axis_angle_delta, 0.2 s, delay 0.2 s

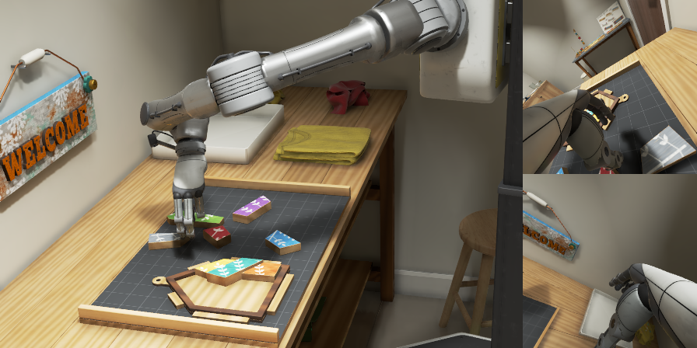R 587 61 500, 0 0 -100, 100 0 0, 104, tips 9 -10 133, 25 112 135, 7 113 135, -11 113 131. L 513 477 82, -2 0 -100, 48 -88 0, 57, tips 13 -14 134, 26 -87 135, 7 -87 136, -11 -43 71. Camera -434 1804 890, 46 -80 -40, -88 -47 -6

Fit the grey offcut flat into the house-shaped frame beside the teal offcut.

right position: 0.1 0.0 0.0; rotation: 0.93 -0.21 -0.30 0.1
left position: 7.2 -1.3 -1.7; rotation: 0.09 -0.07 0.99 5.0; gripper: 5.7; thumb: 0.0 0.0 0.0; index: 0.0 0.1 0.0; middle: 0.0 0.0 0.0; ring: 0.0 0.0 0.0
